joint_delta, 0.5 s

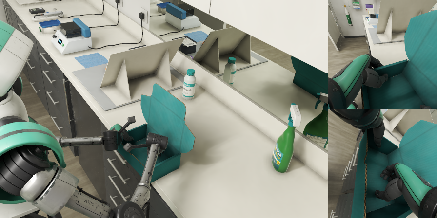R joints 43 30 -55 92 58 -58 -23, 496 -32 18, 10 -3 -99, 42 91 1, 44, tips 15 18 124, 21 77 125, 4 76 126, -13 77 122, -27 78 110. L joints 15 6 -44 101 -44 -106 132, 467 117 38, 64 7 -76, 2 -100 -7, 5, tips 20 -38 123, 21 -59 124, 4 -58 124, -13 -59 121, -27 -58 109. Torso joints 361. Base. Camera -33 -843 956, 47 67 -58, 84 -54 5

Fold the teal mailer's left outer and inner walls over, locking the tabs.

R496496495486500506492485t502504500i501498500m500500500l500500500 L494500504486504514511495t499495498i500504499m500500501r500501500l500500499 B500500500
